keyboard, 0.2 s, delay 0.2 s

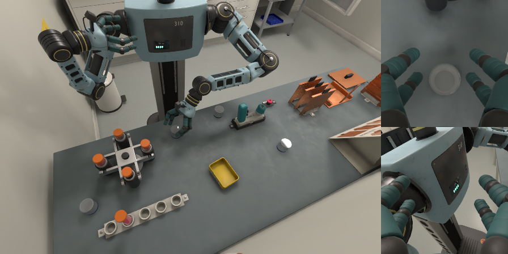R -221 353 643, 72 15 68, 62 29 -73, 85, tips 19 -51 131, 19 51 131, -19 51 131, -19 -51 131. L -47 674 456, -51 71 -49, -69 0 73, 61, tips 19 39 131, 19 -39 131, -19 -39 131, -19 39 131. Base. Camera 1541, 3 82 57, 100 -4 0

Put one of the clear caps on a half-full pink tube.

R> x1 L> f1 x5 thumb 0 3 0 index 0 -2 0 middle 0 -2 0 ring 0 1 0
